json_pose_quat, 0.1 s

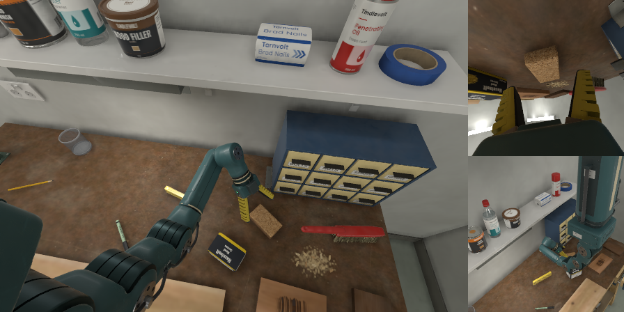R 239 326 968, 51 -41 -75, 62 79 -1, 92. Base. Camera 189 70 1667, -9 55 -83, 99 16 0
{"arm": {"position": [0.239, 0.326, 0.968], "rotation": [0.330, 0.305, 0.886, -0.118], "gripper": 0.092}, "base": [0.000, 0.000, 0.000]}

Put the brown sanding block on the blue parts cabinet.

{"arm": {"position": [0.246, 0.322, 0.955], "rotation": [0.332, 0.305, 0.885, -0.115]}}
